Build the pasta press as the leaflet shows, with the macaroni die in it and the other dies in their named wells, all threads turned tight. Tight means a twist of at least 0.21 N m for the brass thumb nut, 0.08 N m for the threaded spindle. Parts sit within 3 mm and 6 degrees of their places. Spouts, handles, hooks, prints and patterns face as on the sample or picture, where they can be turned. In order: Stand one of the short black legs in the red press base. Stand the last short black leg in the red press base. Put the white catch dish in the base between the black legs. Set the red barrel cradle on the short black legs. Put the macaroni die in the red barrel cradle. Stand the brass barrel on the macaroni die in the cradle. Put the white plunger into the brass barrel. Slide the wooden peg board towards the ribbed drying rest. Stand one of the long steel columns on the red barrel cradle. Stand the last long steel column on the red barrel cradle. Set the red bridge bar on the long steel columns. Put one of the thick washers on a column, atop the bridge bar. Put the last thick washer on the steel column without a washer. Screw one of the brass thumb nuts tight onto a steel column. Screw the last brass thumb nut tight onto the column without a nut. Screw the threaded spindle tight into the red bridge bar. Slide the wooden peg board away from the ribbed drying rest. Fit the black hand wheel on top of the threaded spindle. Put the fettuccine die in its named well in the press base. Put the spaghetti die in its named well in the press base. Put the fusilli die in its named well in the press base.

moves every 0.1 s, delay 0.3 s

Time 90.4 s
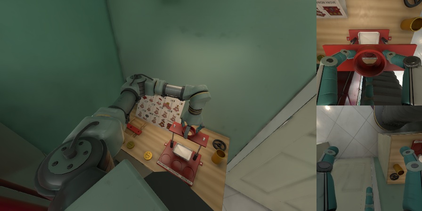C540 R618598244500600500459500591142t500418647i571541647m429541647e633557178 L543617338500600500600500497066t500542646i535480646m464479646e475557357 E544539

L499499500501500500500
L499499500500500500500
L499498501500501500500
L498497501500500500500
L497497500
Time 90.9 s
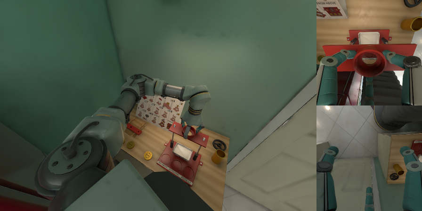C540 R618598244500600500459500591142t500418647i571541647m429541647e633557178 L543617338500600500600500496066t500542646i535480646m464480646e475557357 E544539

hold
L497497498
L498498498
L499498497
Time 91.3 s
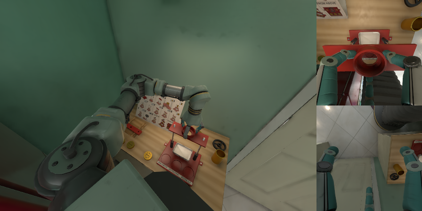C540 R618598244500600500459500591142t500418647i571541647m429541647e633557178 L543617338500600500600500496066t500542646i535480646m464480646e475557357 E544539

hold
L500497498
L500497498
L501497499
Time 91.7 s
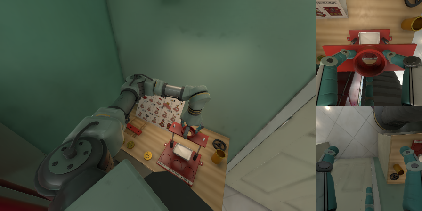C540 R618598244500600500459500591142t500418647i571541647m429541647e633557178 L542617338500600500600500496066t500542646i535480646m464480646e474557357 E544539

L500498500
L499498500
hold
Li469522485
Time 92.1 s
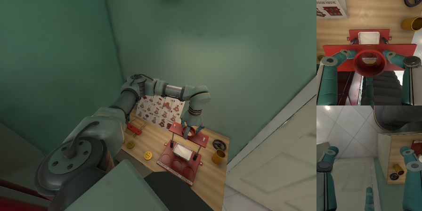C540 R618598244500600500459500591142t500418647i571541647m429541647e633557178 L543617338500600500600500496066t500542646i535480646m464480646e475557356 E544539

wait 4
L498498499
hold
hold
hold
L498512500
L498526500
L498542500
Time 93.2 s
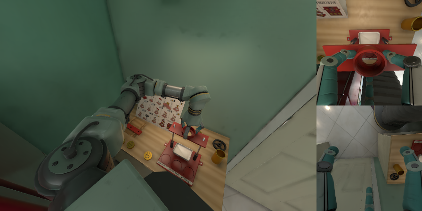C540 R618598244500600500459500591142t500418647i571541647m429541647e633557178 L543618338500600500600500496066t500542646i535480646m464480646e475557357 E544539

L499550500
L499555499
L499556499
L499554499
